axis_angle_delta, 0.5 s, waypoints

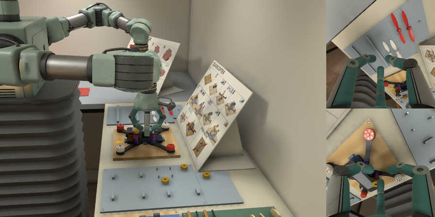R 443 -68 77, -1 1 -100, -91 -42 1, 33, tips 0 -25 133, 21 13 132, -21 12 132. L 448 304 131, 0 0 -100, 100 -5 0, 25, tips 0 21 147, 18 -10 147, -18 -10 146. Base. Camera 364 -1097 572, 12 92 -37, 99 -12 2

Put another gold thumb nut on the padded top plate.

right position: 9.9 -11.5 -3.3; rotation: 0.00 -0.01 1.00 41.3; thumb: 0.0 0.0 0.0; index: 0.0 0.0 0.0; middle: 0.0 0.0 0.0
left position: 0.0 0.0 0.0; rotation: 0.89 0.44 -0.11 0.1; gripper: 2.6; thumb: 0.0 0.0 0.0; index: 0.0 0.0 -0.1; middle: 0.0 0.0 0.0
base: 0.0 0.0 0.0
